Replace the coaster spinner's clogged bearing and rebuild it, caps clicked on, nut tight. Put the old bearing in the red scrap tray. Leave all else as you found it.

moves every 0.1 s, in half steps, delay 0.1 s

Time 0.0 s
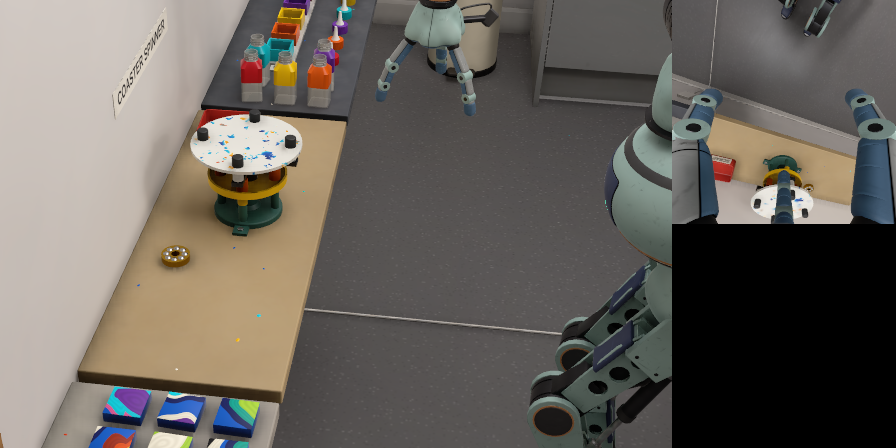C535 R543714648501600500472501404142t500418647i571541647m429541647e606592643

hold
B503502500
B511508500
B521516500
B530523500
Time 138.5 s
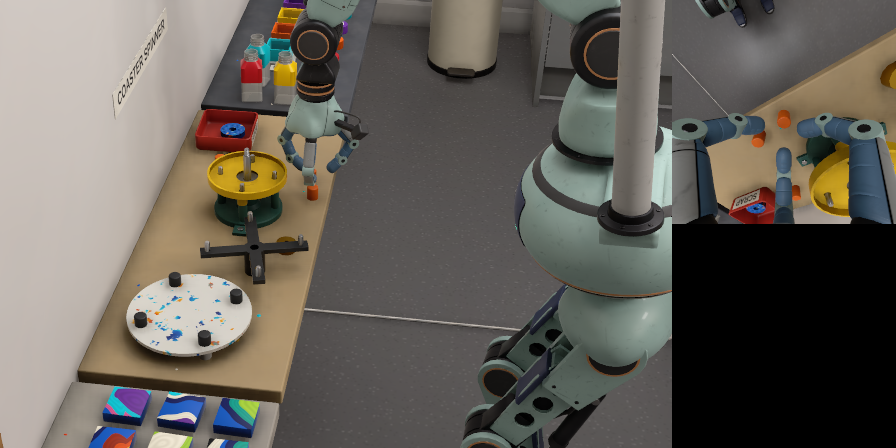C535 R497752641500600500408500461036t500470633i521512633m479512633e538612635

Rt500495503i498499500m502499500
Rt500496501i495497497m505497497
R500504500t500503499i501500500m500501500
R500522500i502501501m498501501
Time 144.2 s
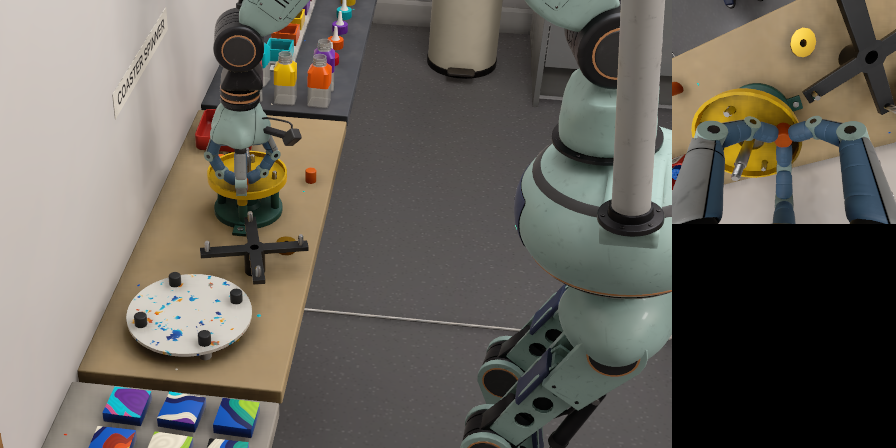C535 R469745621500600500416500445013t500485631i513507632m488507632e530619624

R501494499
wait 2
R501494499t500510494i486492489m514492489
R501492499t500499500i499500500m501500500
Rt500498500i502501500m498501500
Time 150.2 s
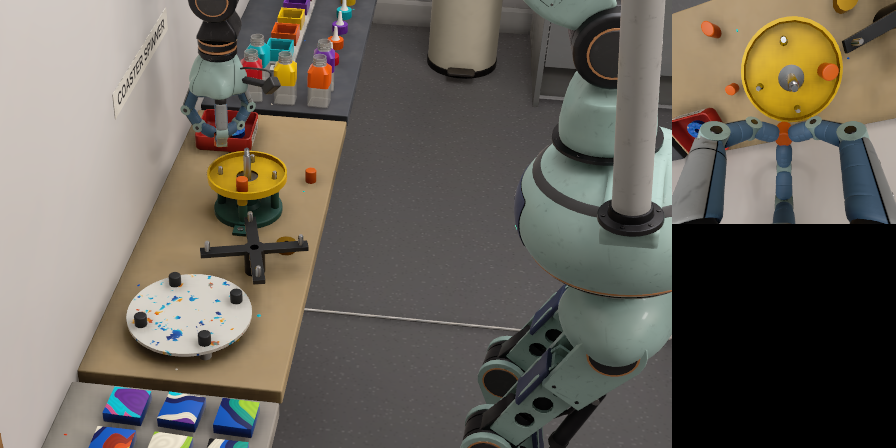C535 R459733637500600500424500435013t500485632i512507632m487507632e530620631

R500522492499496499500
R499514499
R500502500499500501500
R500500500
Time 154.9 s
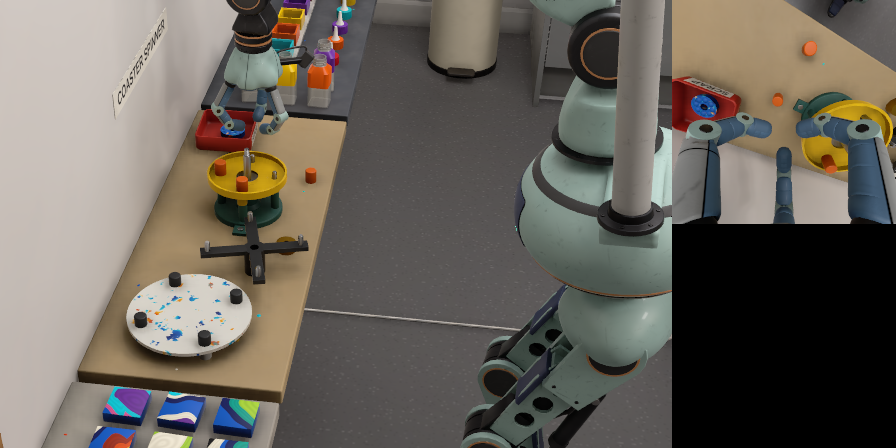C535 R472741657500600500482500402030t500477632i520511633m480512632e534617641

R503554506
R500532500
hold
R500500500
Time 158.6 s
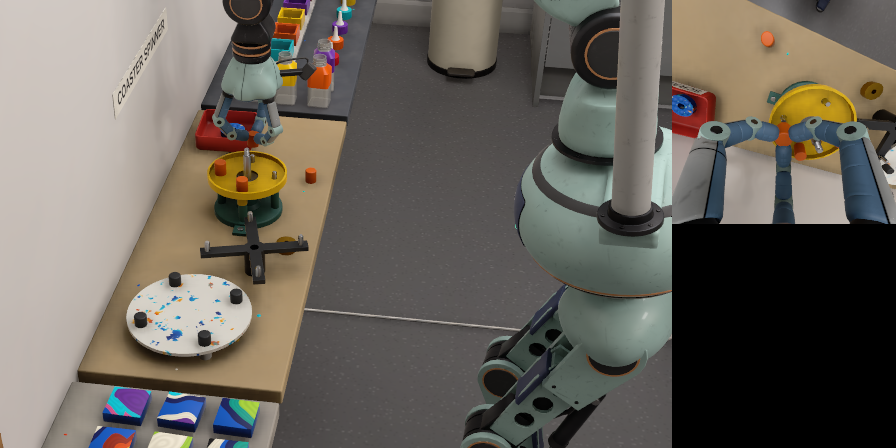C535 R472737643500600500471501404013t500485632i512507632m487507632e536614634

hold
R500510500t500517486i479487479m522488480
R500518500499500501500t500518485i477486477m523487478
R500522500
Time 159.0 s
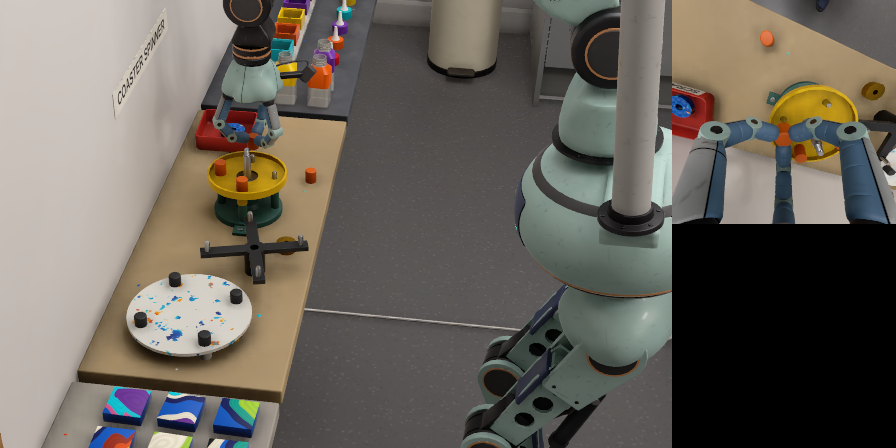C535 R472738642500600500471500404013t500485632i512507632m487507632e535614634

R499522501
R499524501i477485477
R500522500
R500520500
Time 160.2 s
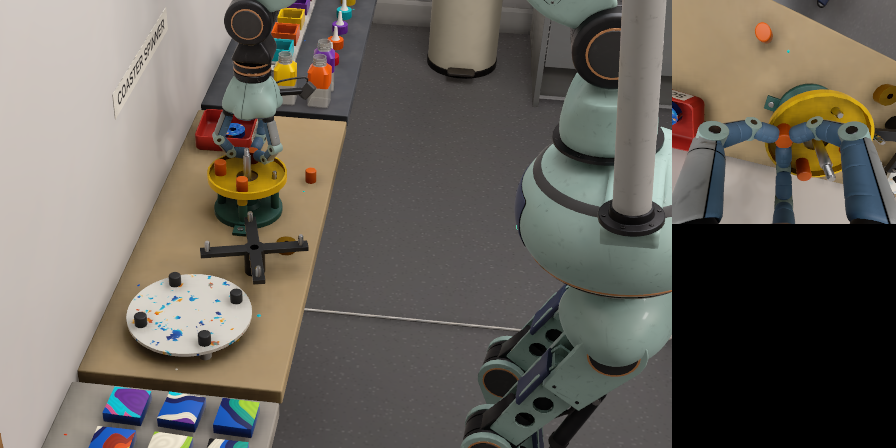C535 R472745642499600500471500404013t500485631i513508630m487507631e532618635

R501494501
R501494501
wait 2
R501494499t500510494i486492490m514492490
R501492499t500500499i499500500m501500500
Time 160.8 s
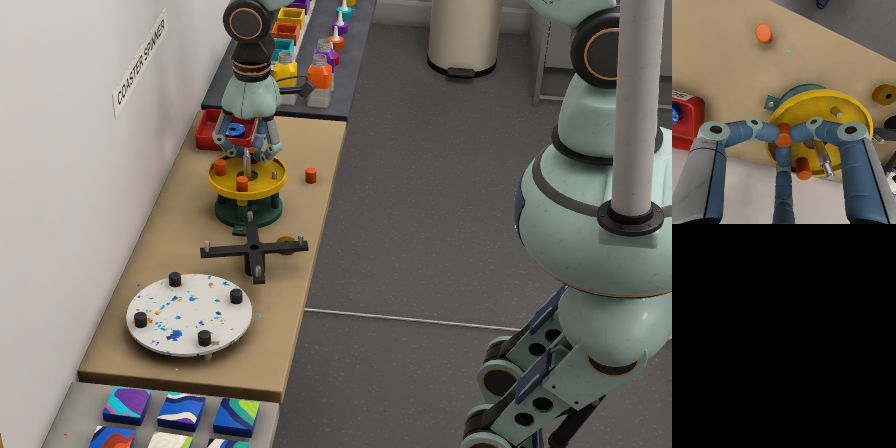C535 R472744642500600500471500404013t500486632i512508632m487507632e532618635

Rt500498500i502501500m498501500
Rt500496499i504502499m496502499
Rt500492500i508504499m494504499
Ri506503501m494504500
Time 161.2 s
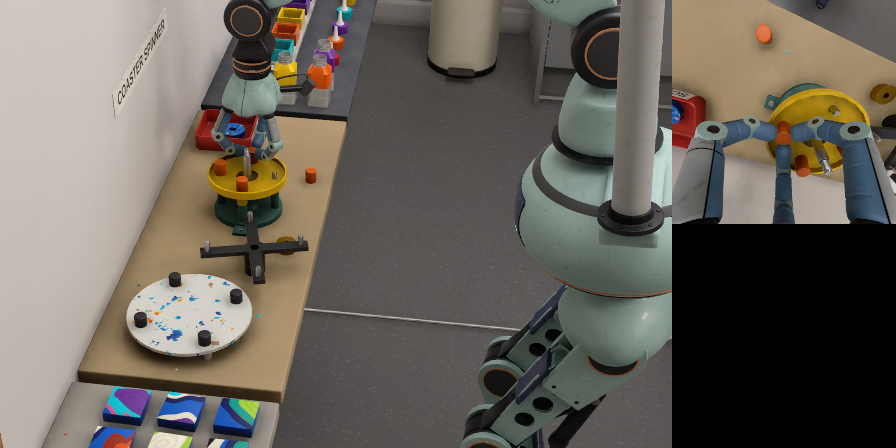C535 R472743642500600500471500404019t500482632i515509631m484508632e533617635

Rm496503501
R501498501i502501501
R506482503500506500500
R513466505500514500500t500500501
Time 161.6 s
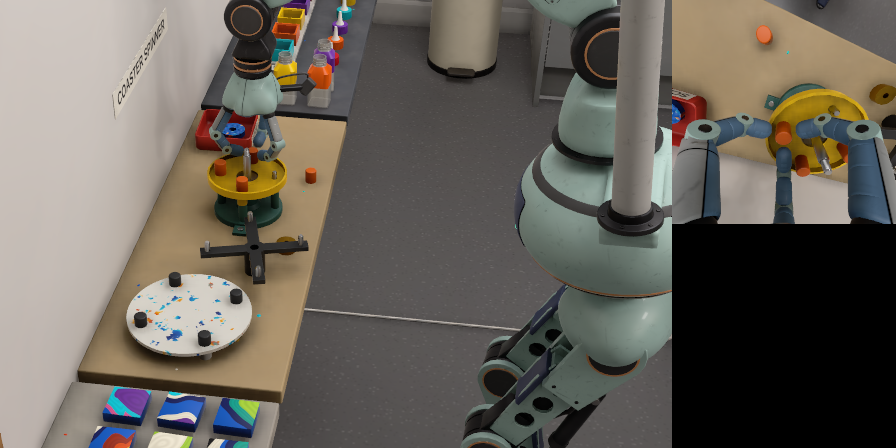C535 R472743643500600500471500404031t500476632i520512633m480512633e533617635

R522468509500522500500
R529480514500530500500
R532490517500534500500
R535498517500536500500
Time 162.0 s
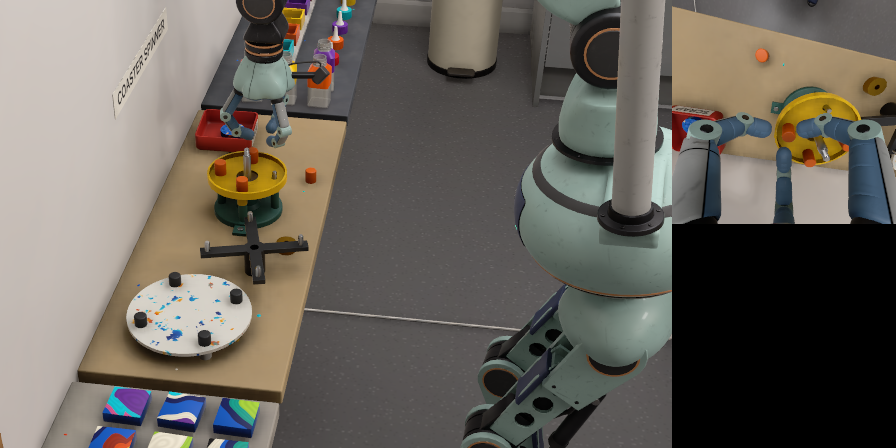C535 R477737645499600500454500411031t500476633i520512633m480512633e538612635

R535506517500538500500
R535510517499538499500
R533514516499536499500
R533516516500536500500
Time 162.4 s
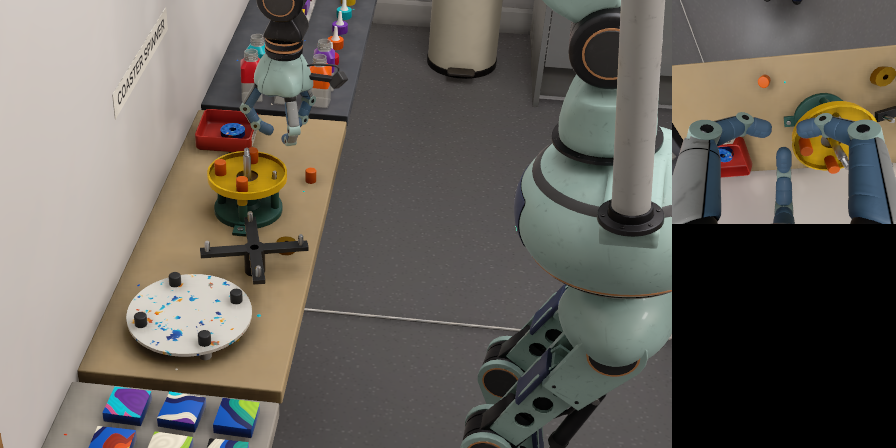C535 R485738649499600500431499428031t500477633i520512633m480512633e541609637

R536520516500536500500
R536526516500536500500
R532532517500536500500
R526534514500530500500
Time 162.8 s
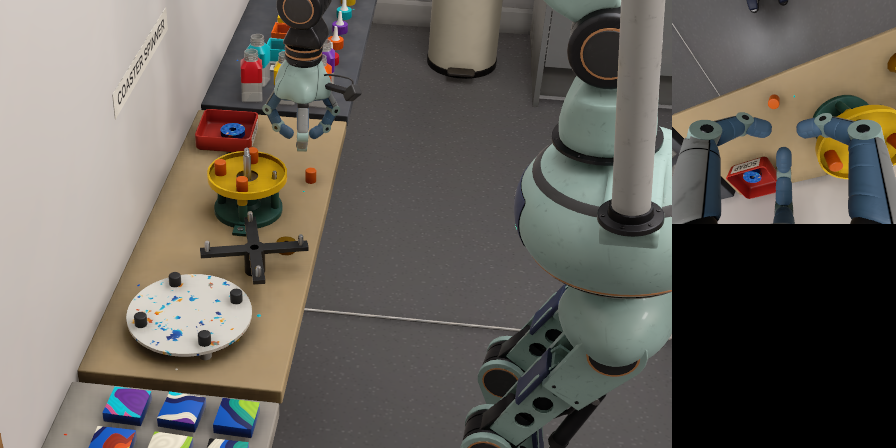C535 R492743652499600500414499449031t500477633i520512633m480512633e542609639

R518540508499520499500
R510544505501512499500
R503528503501504499500
hold
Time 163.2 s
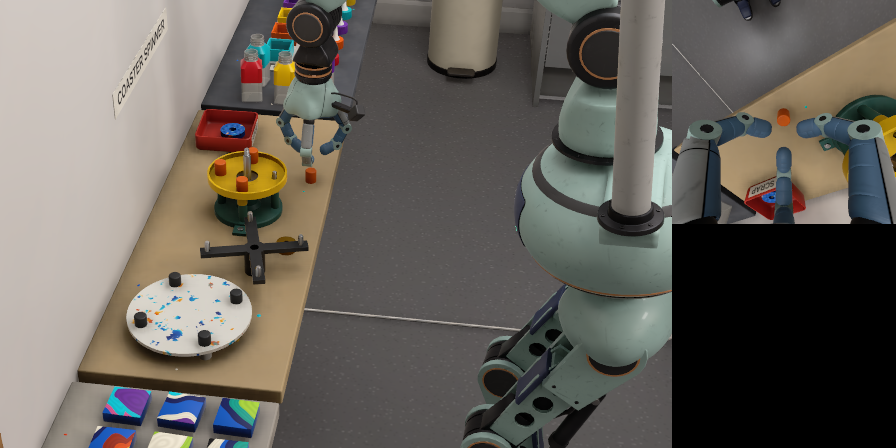C535 R496751654500600500408500461031t500477633i520512633m480512633e539612642

hold
R501500499
hold
R500500500
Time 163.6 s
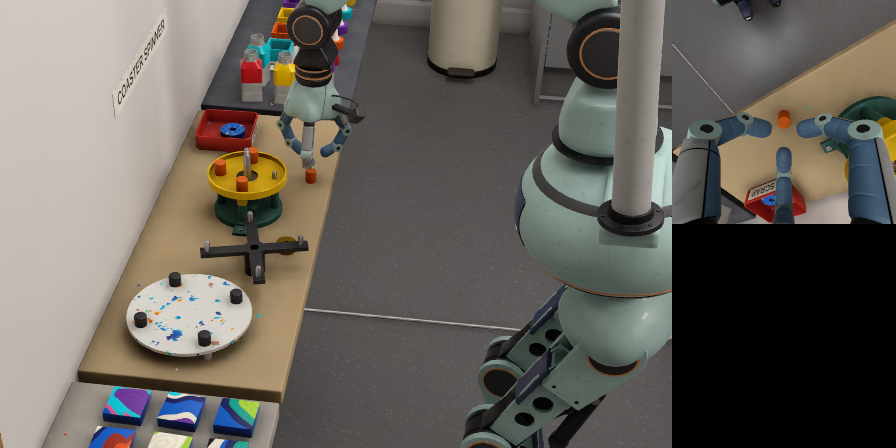C535 R496752654500600500408500461031t500477633i520512633m480512633e538613642

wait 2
R499522501
R499540501
R499544501
R499534501
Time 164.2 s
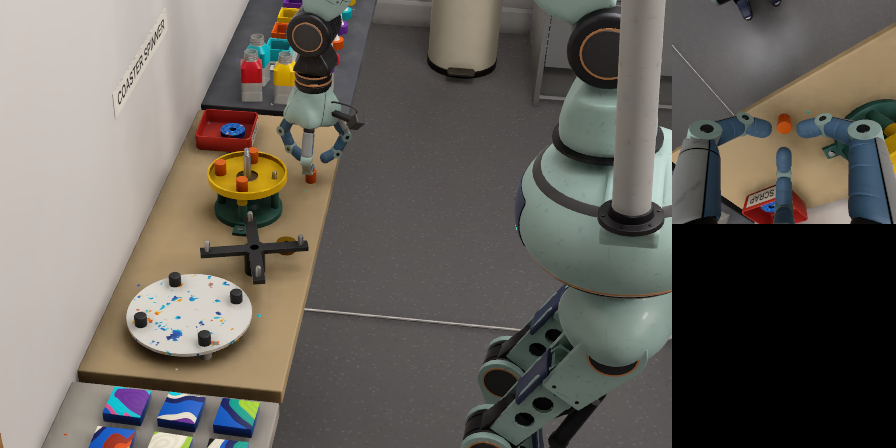C535 R496756654500600500408500461031t500477633i520512633m480512633e536616642

R500520500
hold
hold
hold
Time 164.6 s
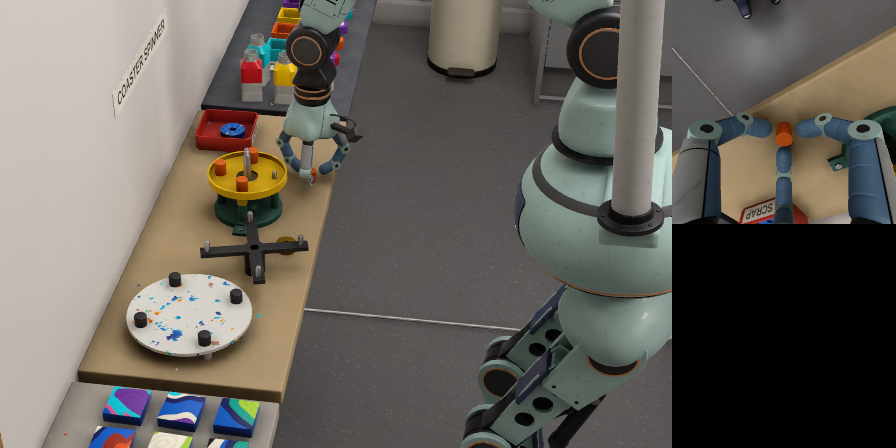C535 R496761654500600500408500461031t500477633i520512633m480512633e533619643

Rt500505500i496497500m505497500
hold
Rt500505500i496497500
Rt500504500i495497500m505497500
Rt500503500m505497500
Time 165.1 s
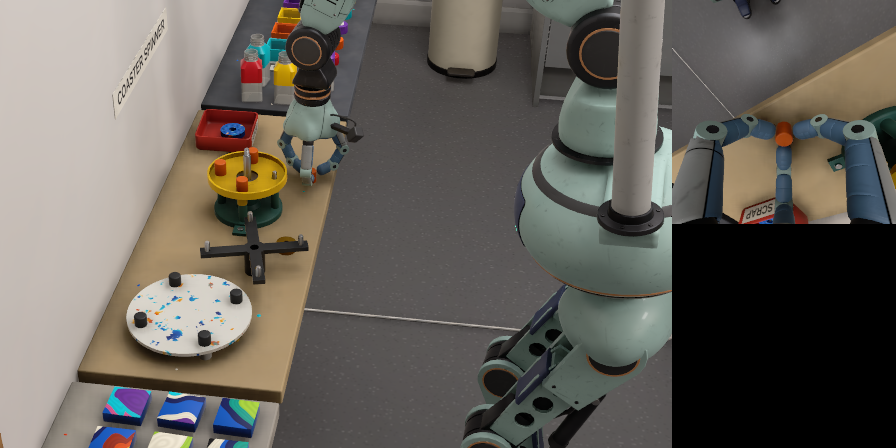C535 R496761654500600500408500461022t500481633i517509633m484509633e533619643

Rt500504500i495498500m505497500
Rt500500499i499500499m501500499
Rt500504497i493496495m507496495
Rt500509493i487492489m513493489
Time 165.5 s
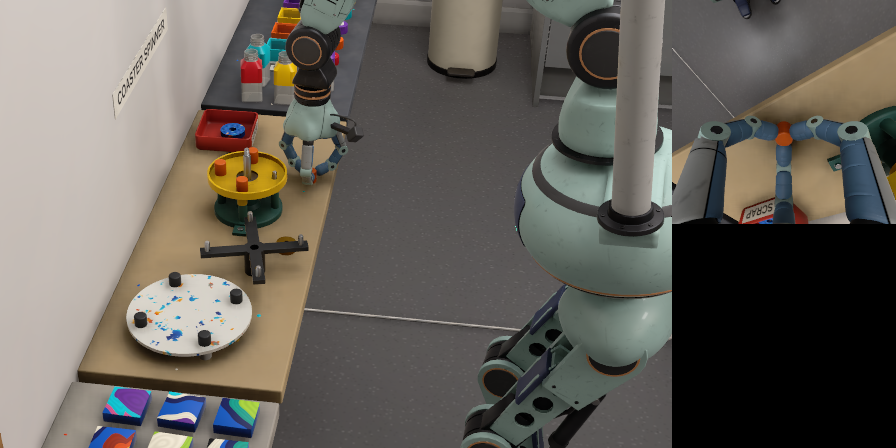C535 R496760654500600500408500461015t500484633i514508633m487507634e533619643

Rt500512491i483490486m517490486
R500490500m516491487
R500470497499502501500i484491487
R495446488499506501500
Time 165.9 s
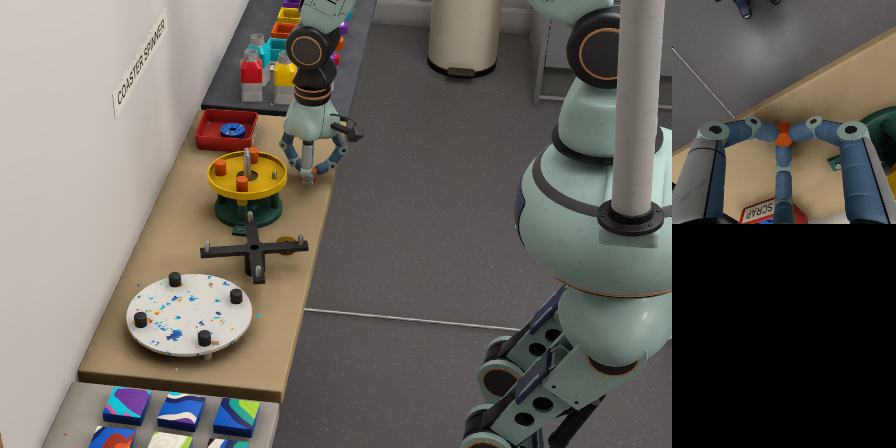C535 R496760654500600500408500461013t500485632i513507632m488507632e534619643

R487430477500514500500
R479426465500522500500
R474430456499528499500
R472440452499530499500
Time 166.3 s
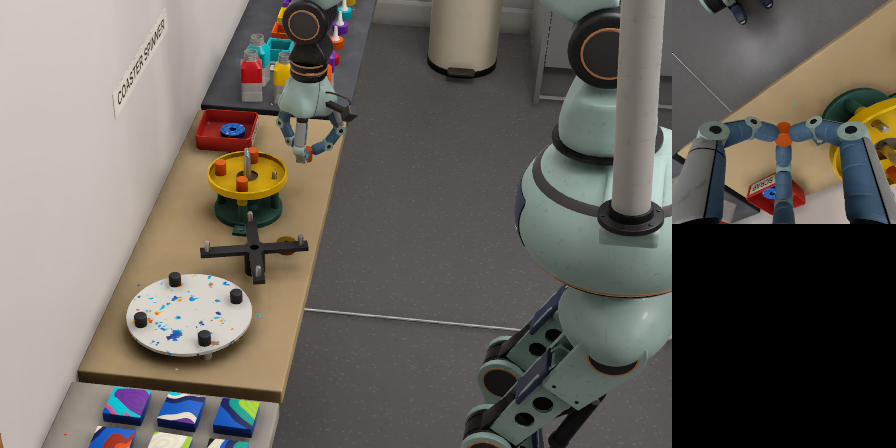C535 R493746649499600500404499470013t500485632i513507632m488507632e540610639

R470448449499532499500
R470458449500532500500
R471468451499530501500
R472478455497528500500
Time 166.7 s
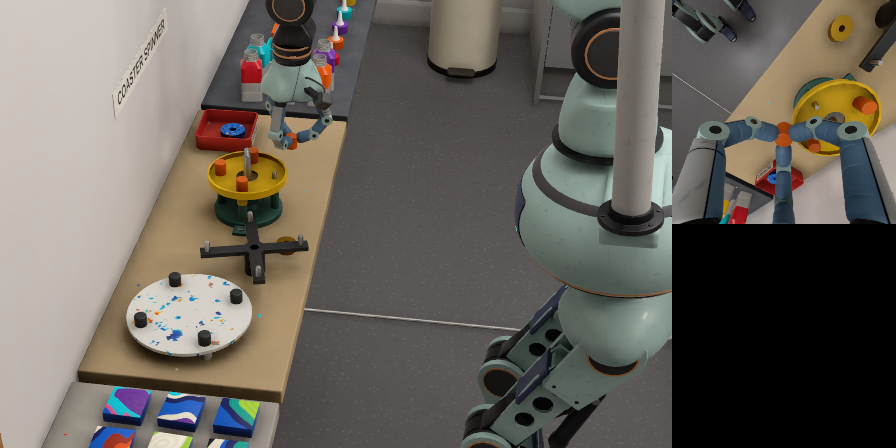C535 R487735639500600500400500494013t500485632i513507632m488507632e544606632

R476492462499524499500
R484508474500516500500
R493526487500508500500
R497528497
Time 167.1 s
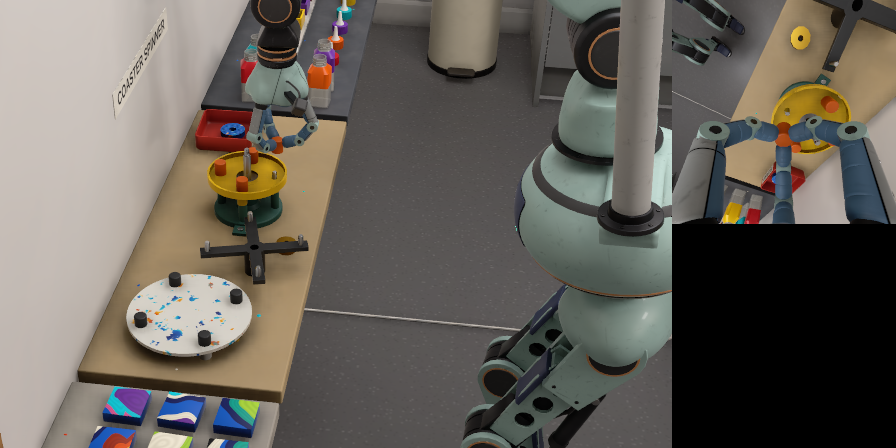C535 R482733631500600500401500511013t500485632i513507632m488507632e543607629

R497516500499500501500
hold
hold
R501508501t500514490i482489484m519490483
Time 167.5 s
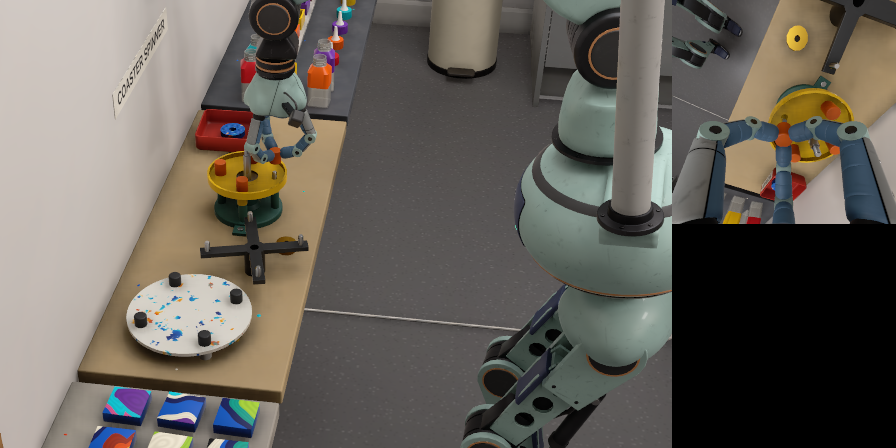C535 R482737630499600500401500512013t500485632i513507632m488507632e540609629

R499520501t500518486i477486478m524487477
R499524501i476486477
R499524501m524487476
R500524500
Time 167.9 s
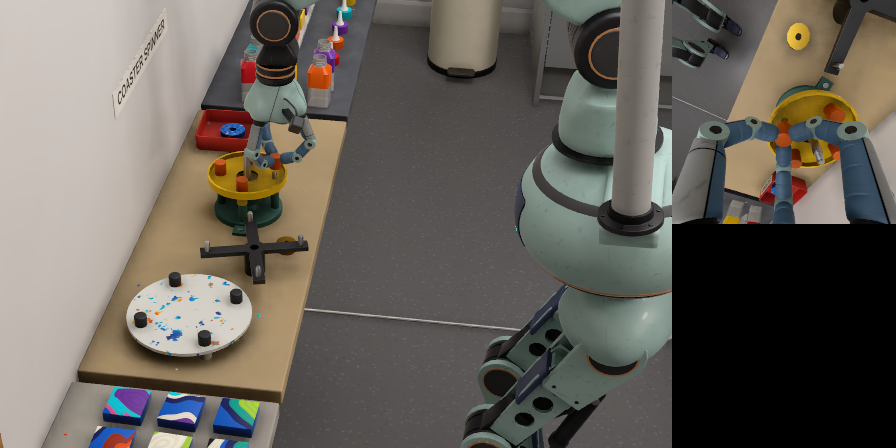C535 R481740630499600500401499512013t500485632i513507632m488507632e539610629

R500524500
R500522500
R500520500
R500524500
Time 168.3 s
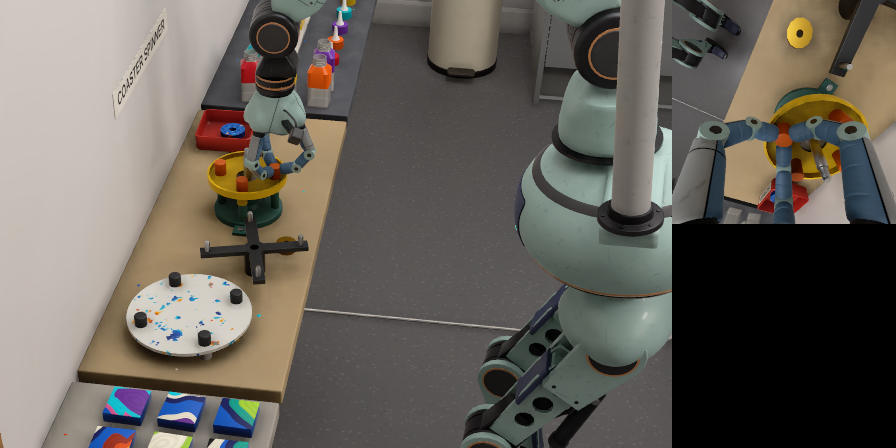C535 R481744630499600500401499512013t500485632i513507632m488507632e536613629

R500530500
R501530501
R501526501
R501516501
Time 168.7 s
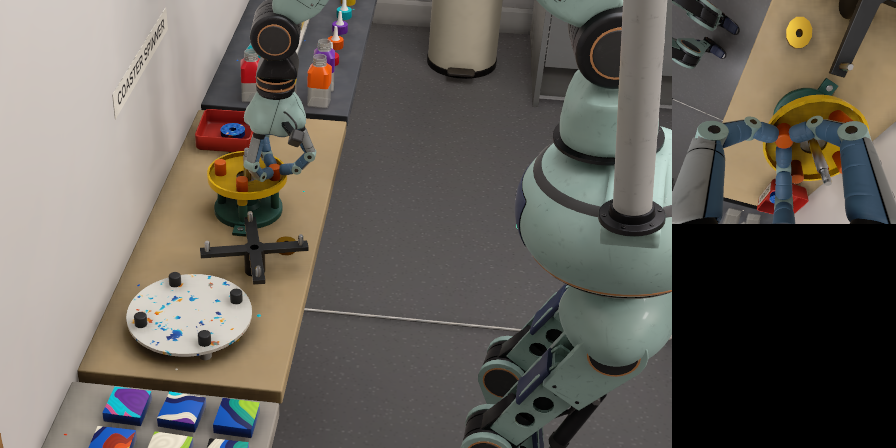C535 R481745630498600500401499512014t500485630i513508631m487507630e535613629

R501504501
R501498501
R501494501
hold
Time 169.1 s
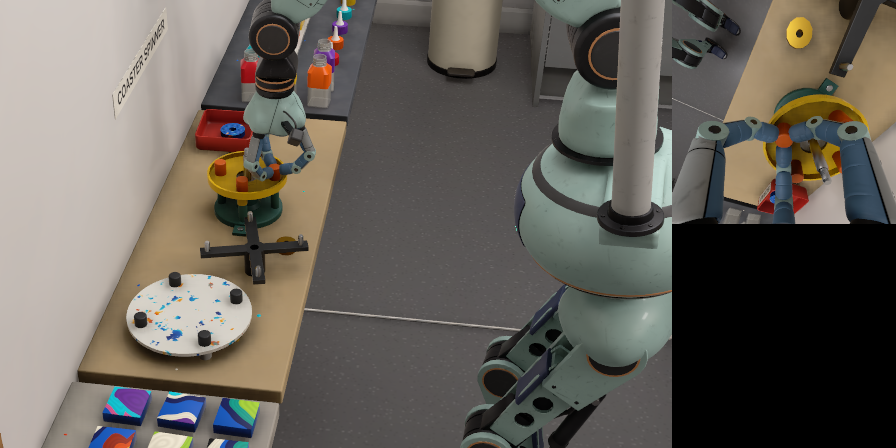C535 R481745630499600500401499512013t500485631i513507631m488507631e536613629

hold
R501494501t500514490i480489483m520489483
Rt500505497i492496495m508496495
R501494501t500499500i501500500m499500500
Rt500497500i503501500m497502500
Rt500495500i504502500m495503500
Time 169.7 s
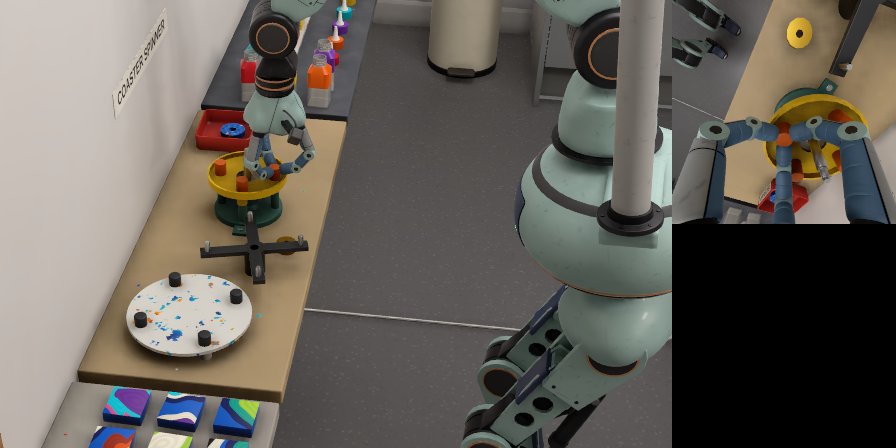C535 R481744630499600500401500512014t500485632i513508632m488507632e536613629

Rt500492500i506504499m493504500
Rt500494500
R499496499i503502500
R499474496501498499500
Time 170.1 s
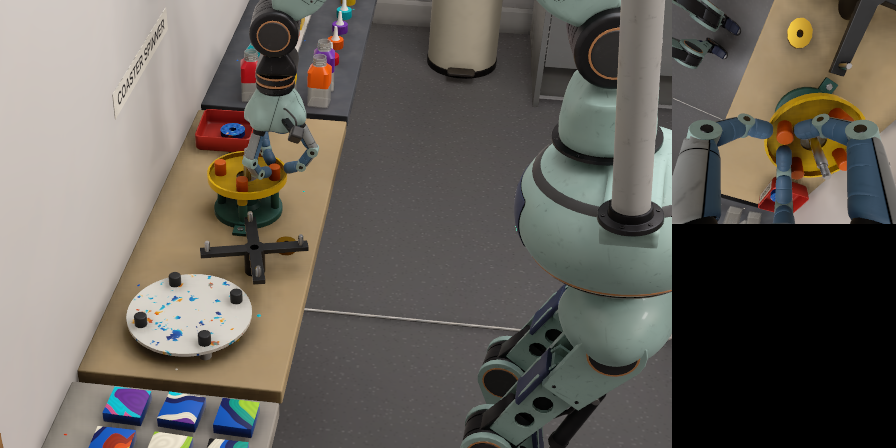C535 R481744631499600500401499512028t500477632i519511632m481511632e537612629

R499452490501492499500
R497444481500482500500
R494450473500474500500
R490460466500468500500
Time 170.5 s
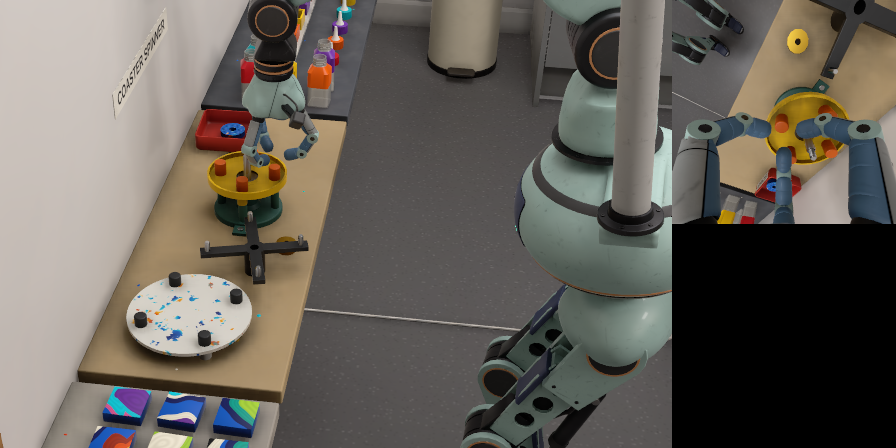C535 R481735628500600500400500505031t500476632i520512632m480512632e541608628

R487468463500466500500
R489476464500466500500
R489482464500464500500
R490486463500464500500
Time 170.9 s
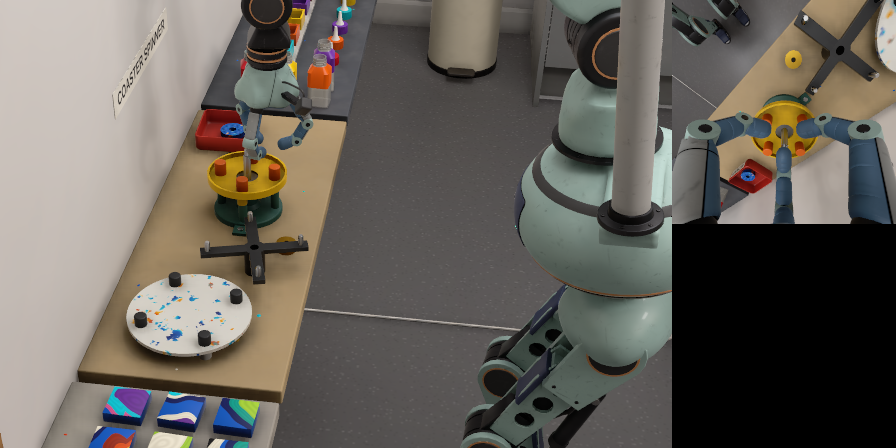C535 R479728621500600500402500481031t500476632i520512632m480512632e543606624

R490488463500466500500
R490490463500466500500
R489494464500466500500
R489496464500466500500
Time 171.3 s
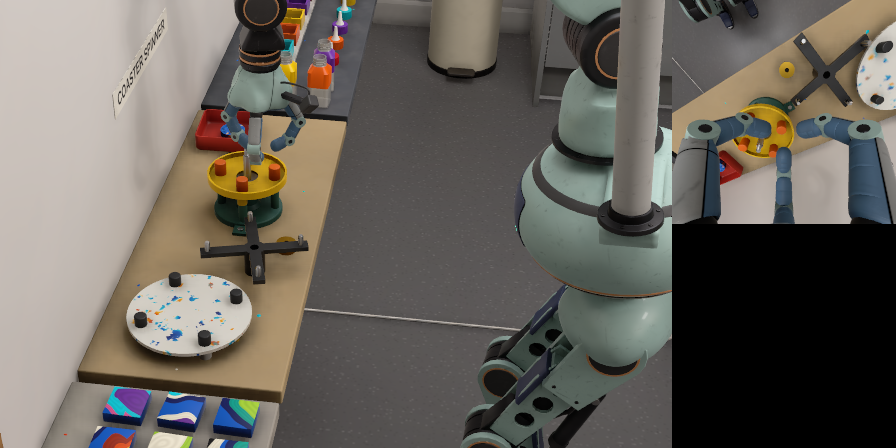C535 R477725613500600500410500456031t500476632i520512632m480512632e543606621

R490498463500466500500
R490500463500466500500
R489504464500466500500
R489506464500466500500
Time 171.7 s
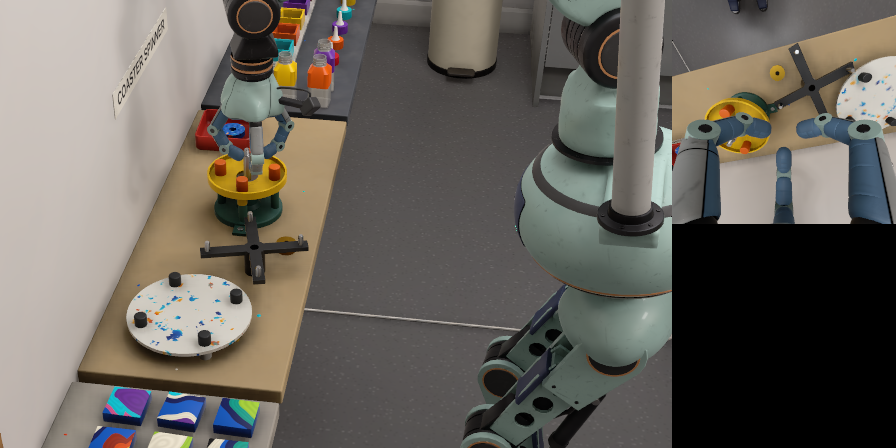C535 R474724605500600500425500434031t500476632i520512632m480512632e542607617

R489508464500464500500
R489512464499466501500
R489516464499466501500
R492524467500468500500
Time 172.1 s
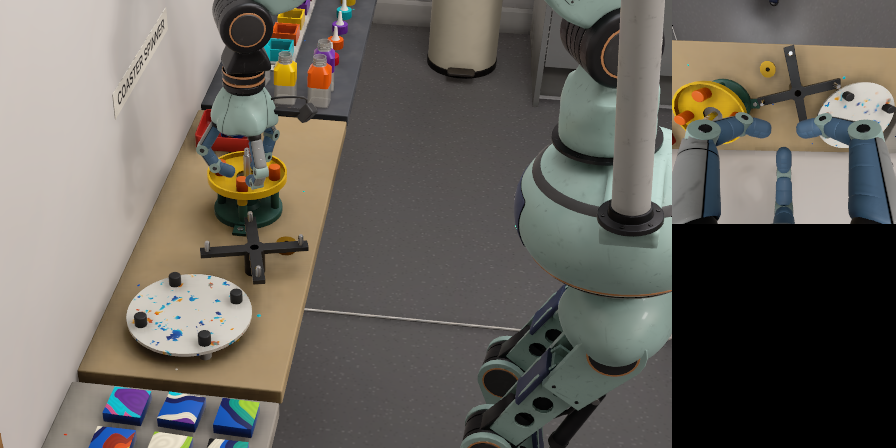C535 R472726597500600500445500417031t500476632i520512632m480512632e539610614

R493530471500474500500
R494542481500482500500
R496544490500490500500
R499530496
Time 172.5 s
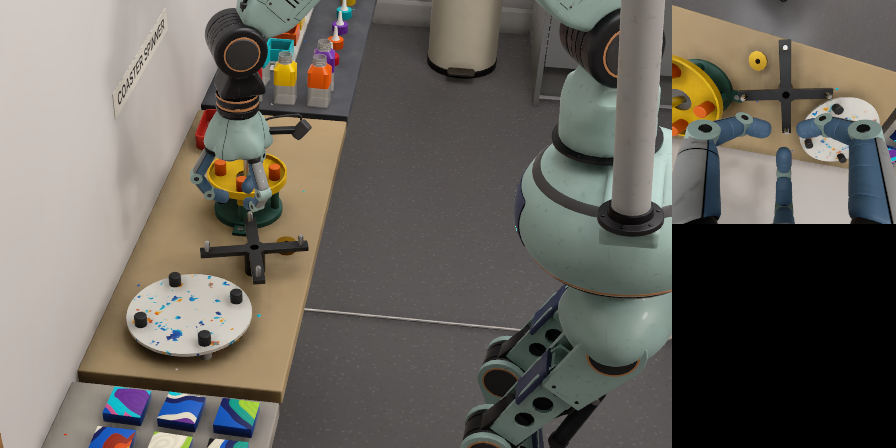C535 R470733591500600500462500407031t500476632i520512632m480512632e535615610

hold
hold
hold
hold
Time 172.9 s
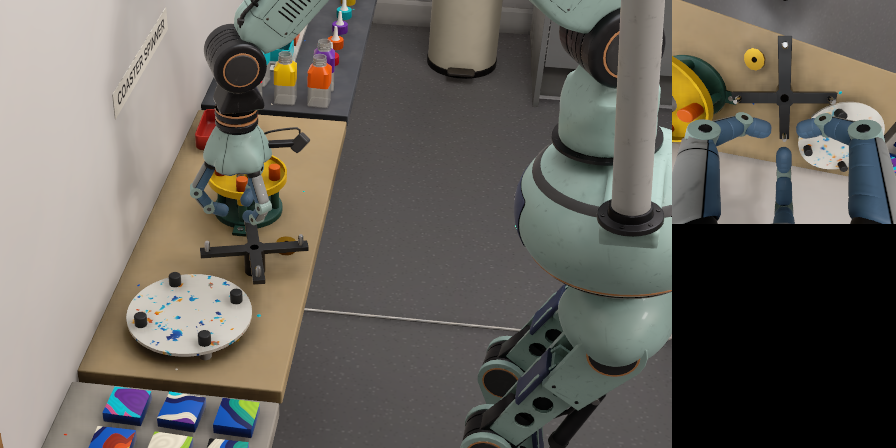C535 R470737590500600500464500407031t500476632i520512632m480512632e533617610

R500490500t500494500i505503500m495503500
R501480501t500490505i516509511m484509511
R503484500t500480513i522512513m478513513
R504498499t500470513i531518511m469518511
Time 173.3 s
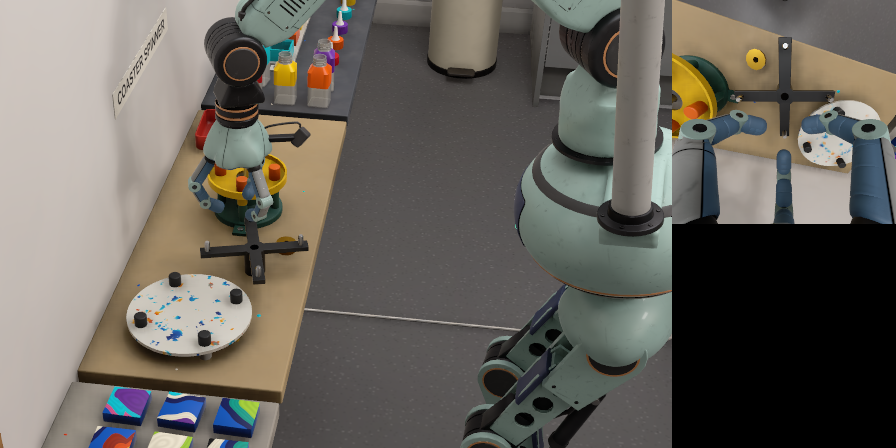C535 R470734591500600500463500407051t500468635i530517639m470517639e535616610

R503518500t500464508i533519505m467519505
R501536501t500468503i525514502m475515502
R500550500t500477499i516509499m485509499
R500558500t500488499
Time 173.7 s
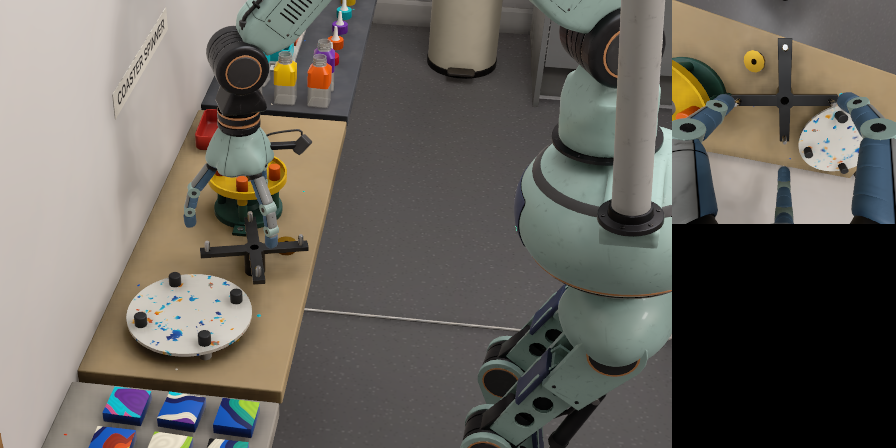C535 R471739591500600500464500407135t500427648i566538647m434538647e533617610

R500556500
R500548500
R500534500
R500524500m499500500
